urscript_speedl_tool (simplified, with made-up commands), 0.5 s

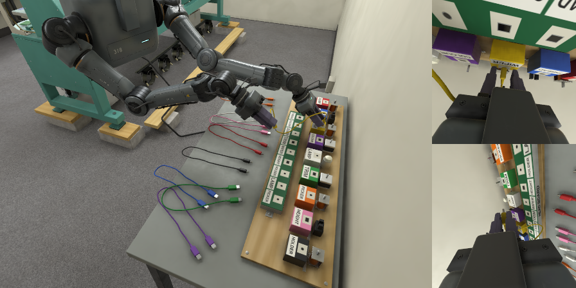R 187 546 667, 78 54 -32, -45 83 32, 12. L 433 658 823, 66 70 -27, 38 0 92, 33. Base. Camera 734, 0 69 72, 100 0 0

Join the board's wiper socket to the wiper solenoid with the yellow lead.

right: speedl(in_tool([0.006, 0.002, -0.002, -0.01, 0.01, 0.05]), a=5)
right: rq_move(255)
left: speedl(in_tool([0.019, -0.034, -0.163, 0.07, -0.13, 0.55]), a=5)
left: rq_move(166)
set_base([0.000, 0.000, 0.000])
